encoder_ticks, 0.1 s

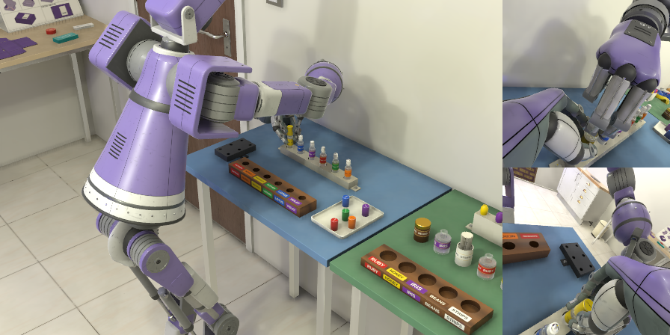R joints 92 5 -83 48 110 -76 -85, 504 67 910, 1 -1 -100, -53 85 -1, 11, tips 14 34 123, 24 59 124, 6 61 125, -10 43 55. L joints 61 40 -64 72 132 -40 -21, 504 71 869, -32 -79 -53, -92 38 -1, 14, tips 15 -33 125, 24 -61 125, 6 -63 125, -10 -42 56. Torso joints 479. Base. Camera -742 -1316 1868, 53 68 -51, 78 -63 -3
3094,2102,1099,2598,3301,1180,1078,11,14,34,123,24,59,124,6,61,125,-10,43,55,2743,2507,1323,2863,3547,1592,1813,14,15,-33,125,24,-61,125,6,-63,125,-10,-42,56,479,0,0,2048

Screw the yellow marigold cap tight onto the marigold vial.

3088,2222,1064,2826,3220,1393,1434,1,18,53,116,22,50,120,5,51,121,-10,42,56,2742,2507,1323,2862,3547,1592,1813,1,16,-47,121,23,-56,123,6,-56,123,-10,-42,56,479,0,0,2048
